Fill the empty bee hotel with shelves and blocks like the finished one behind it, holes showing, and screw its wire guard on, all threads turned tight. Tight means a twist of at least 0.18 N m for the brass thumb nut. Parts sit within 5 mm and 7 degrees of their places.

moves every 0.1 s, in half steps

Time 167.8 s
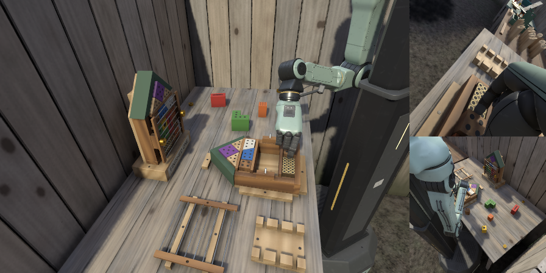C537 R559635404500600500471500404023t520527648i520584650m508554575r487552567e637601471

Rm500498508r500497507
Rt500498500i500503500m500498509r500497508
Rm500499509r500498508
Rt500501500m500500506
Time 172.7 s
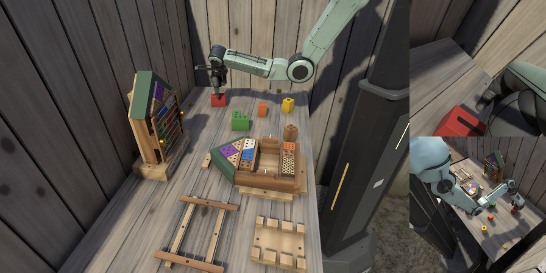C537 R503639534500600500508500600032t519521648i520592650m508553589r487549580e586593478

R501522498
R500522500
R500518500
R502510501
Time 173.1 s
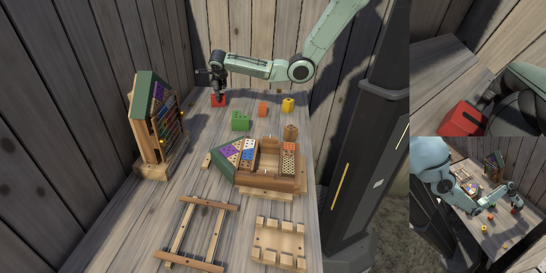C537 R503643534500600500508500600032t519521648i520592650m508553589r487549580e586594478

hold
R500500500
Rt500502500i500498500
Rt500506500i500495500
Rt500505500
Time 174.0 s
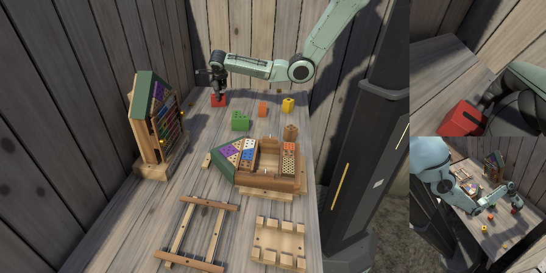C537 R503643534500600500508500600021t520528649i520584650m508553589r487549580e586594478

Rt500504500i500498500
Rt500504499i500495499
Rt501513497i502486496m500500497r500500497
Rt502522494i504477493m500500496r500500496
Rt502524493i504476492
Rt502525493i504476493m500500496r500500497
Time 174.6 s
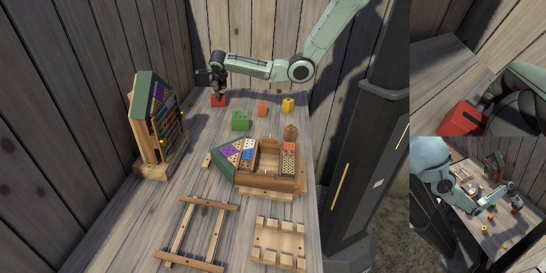C537 R503643534500600500508500600019t520529648i521581650m508553586r487549576e587594478

Rm500500496r500500497
Rm500500496r500500497
Rm500500496r500500497
Rm500500496r500501497
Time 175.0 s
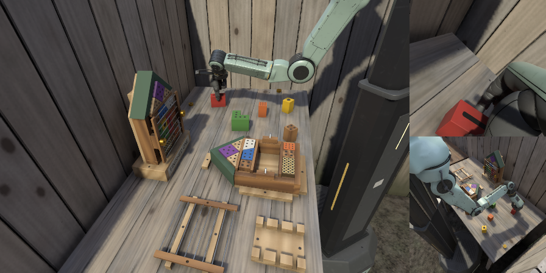C537 R503643534500600500508500600018t520530648i521581650m508553581r487549573e587594478

R500496500
R500484500m500500497r500501497
R501466496500496500500
R502448481500488500500m500501498r500501498
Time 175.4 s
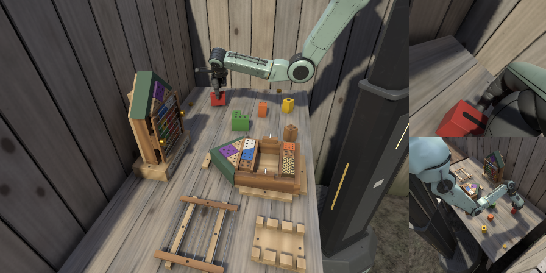C537 R503640534500600500507500600018t520530648i521581650m508553577r487550569e587594478

R501436461500478500500
R503438440500464500500r500502499
R505448424500452500500
R506462415500448500500
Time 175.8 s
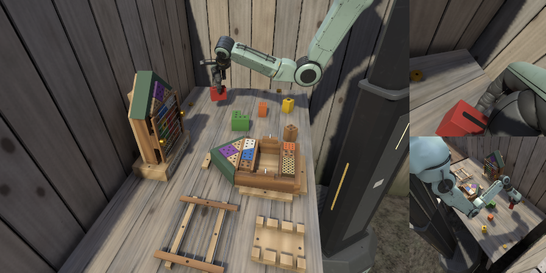C537 R503627522499600500481500598019t520530648i521581650m508554576r487552568e593597473

R506472415500446500500
R508480416498446499500
R509484417498446499500
R512488417500446500500
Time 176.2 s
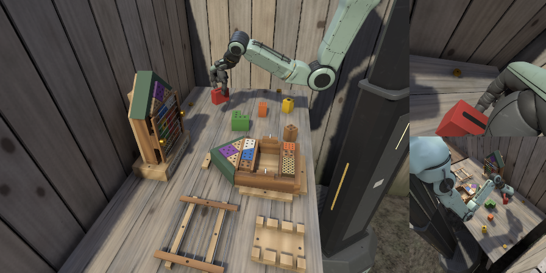C537 R505621503500600500444500583019t520530648i521581650m508554576r487552568e604600469

R512490417499446502500t504524494
R515492416497446500500
R517496418498446499500
R518498419498446499500
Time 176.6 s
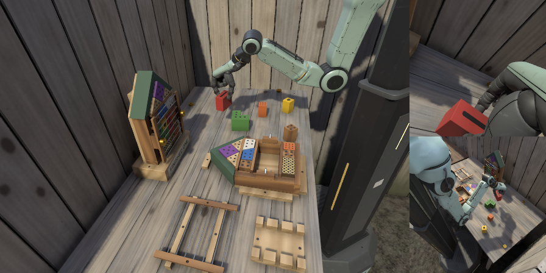C537 R509619485500600501415499553019t521530648i521582650m508554576r487552568e613601467

R520498420498446499500
R523498420497446500500
R523500420497446500500
R524502421497446500500
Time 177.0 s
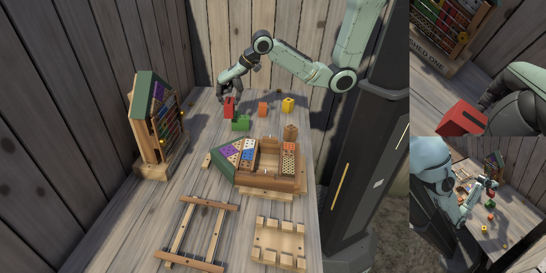C537 R513619470499600501402499520019t521530648i521582650m508554576r487552568e621602466

R526502422498446499500
R529502422498446499500
R530502420498448499500
R531502421498448499500
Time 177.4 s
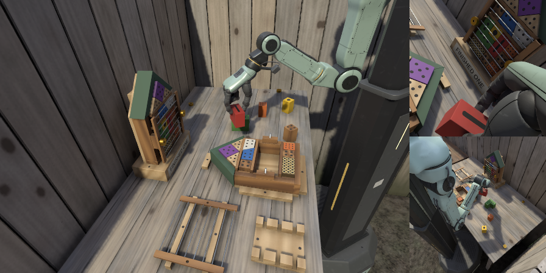C537 R520619450499600501403500475019t521530648i521582650m508554576r487552568e625602466

R533502422497446498500
R535502424497446498500
R536502425498446499500
R538502426497446500500
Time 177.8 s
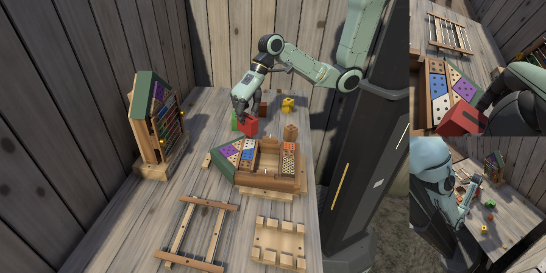C537 R528619434499600501421500439019t521530648i521582650m508554576r487552568e625602465

R541504425497446498500
R541506425498446499500
R541506428498448499500
R538506436497454498500
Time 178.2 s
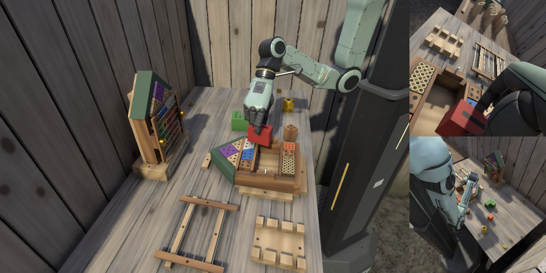C537 R537620418499600501451500413019t521530648i521582650m508554576r487552568e622602465

R532508447497462498500
R522512464500474497500
R513512480498486499500
R506508492498494499500
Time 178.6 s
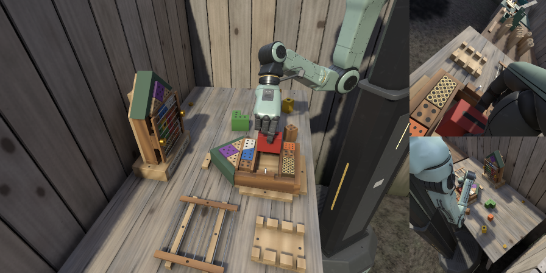C537 R542622410499600501470501405019t521530648i521582650m508554576r487552568e621602464

R501504498
hold
hold
hold
R497500500
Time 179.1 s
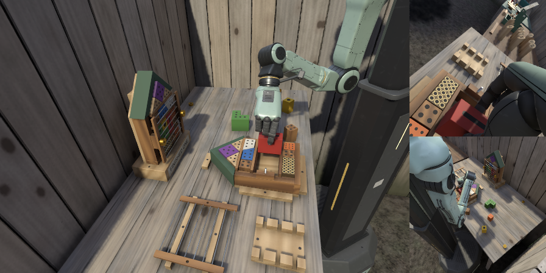C537 R543623409500600500471500404019t521530648i521582650m508554576r487552568e621602464

R494500501
R496500499
hold
R500502500
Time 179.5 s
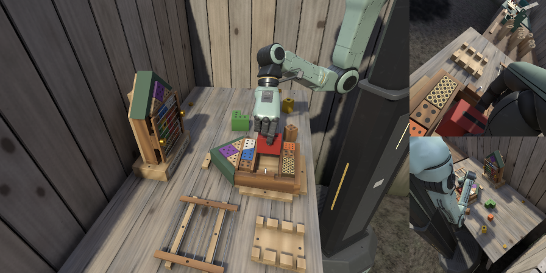C537 R542623409500600500471500404019t521530648i521582650m508554576r487552568e620602464

hold
R500504500
R500508500
R500510500
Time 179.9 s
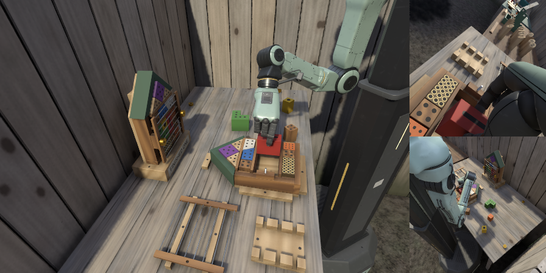C537 R542624409500600500471500404019t521530648i521582650m508554576r487552568e620602464

R502510501
hold
R500500500
hold
hold
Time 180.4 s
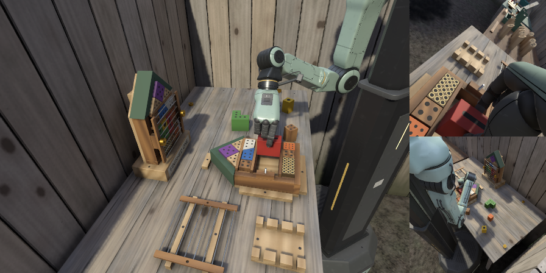C537 R542626409500600500471500404019t521530648i521582650m508554576r487552568e621602464

R500510500
R500522500
R500532500
R500536500
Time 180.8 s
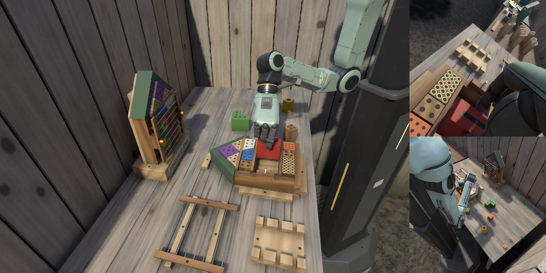C537 R542630409500600500471500404019t521530648i521582650m508554576r487552568e622602465

R500538500
R500538500
R500530500
R500520500
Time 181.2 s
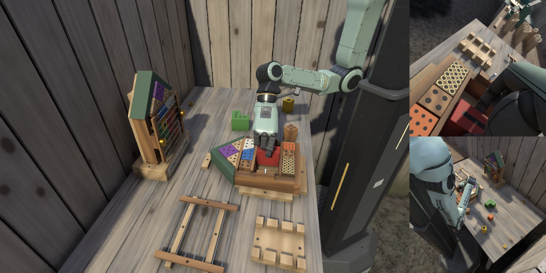C537 R542638409500600500471500404019t521530648i521582650m508554576r487552568e625602465

R500510500
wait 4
R502498501
hold
hold
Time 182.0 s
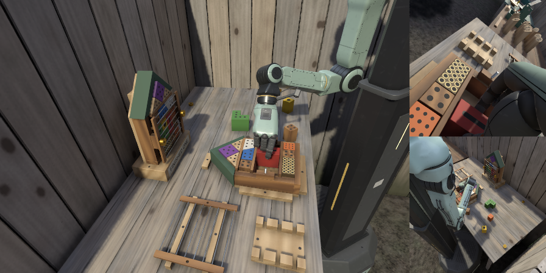C537 R542639409500600500471500404019t521530648i521582650m508554576r487552568e625602465

hold
R503502500
R503506500
R500506500
R500506500t501518495i502482495
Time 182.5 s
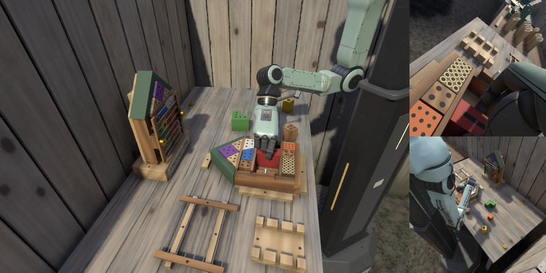C537 R542640409500600500471500404019t521530648i521582650m508554576r487552568e626602466

Rt500506499i500494499
Rt500499500i500501500
hold
Rt500499500
Ri500500499
Rt500497500i500502500
Rt500495500i500505500m500499504r500498503
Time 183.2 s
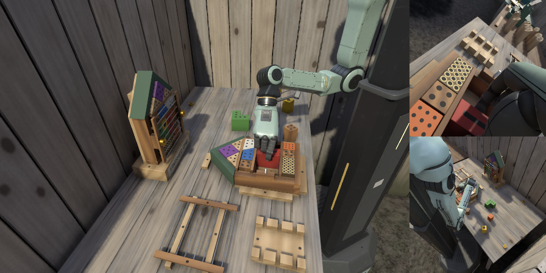C537 R542640409500600500471500404024t521527649i521585650m508554576r487552568e626602466

Ri499505500m500500507r500499506
Rt499498500i499503500m500500507r500499506
Rm500500507r500499507
Rm500499506r500499505
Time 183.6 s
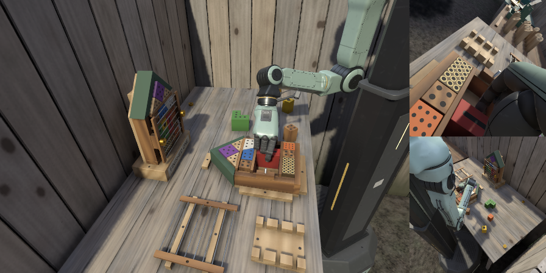C537 R542641409500600500471500404028t520523649i520589650m508553585r487550576e626602466

Rm500499505r500498505
hold
Rm500500502
R500498500
R500488500
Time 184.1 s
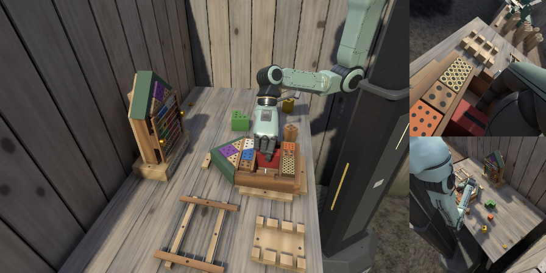C537 R542640409500600500471500404028t520524649i520589650m508552589r487548579e626602466

R500476500
R506460502500502500500
R512448504500504500500
R520448507500508500500
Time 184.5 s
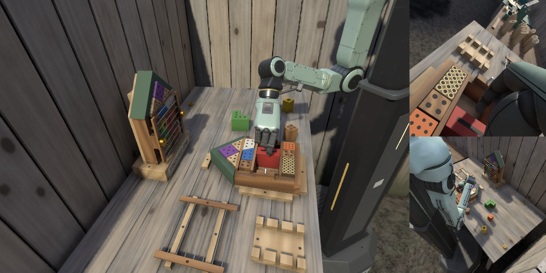C537 R543632410499600500470500405028t520524649i520589650m508552589r487548579e626602466

R526454509500510497500
R522464507500510497500
R515476504500508500500
R507490500
